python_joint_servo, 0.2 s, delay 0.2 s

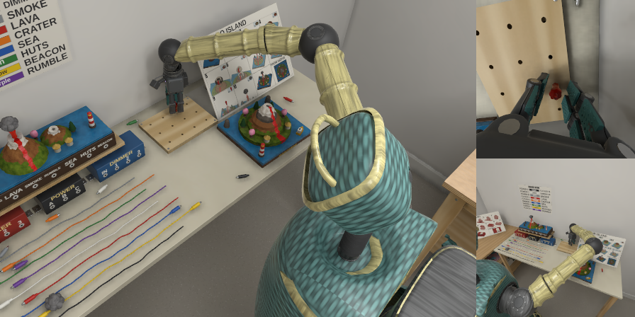R joints 110 40 53 78 111 71 -29, 887 -340 48, 0 -1 -100, 85 -53 0, 37. Torso joints 580. Base. Camera -32 503 1204, 38 -53 -76, -76 -64 6
arm.servo_j([1.913, 0.693, 0.921, 1.353, 1.934, 1.236, -0.505])
arm.gripper.move(0.037)
torso.move(0.580)
base.move(0.000, 0.000, 0.000)

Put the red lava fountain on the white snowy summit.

arm.servo_j([1.910, 0.692, 0.921, 1.353, 1.932, 1.231, -0.504])
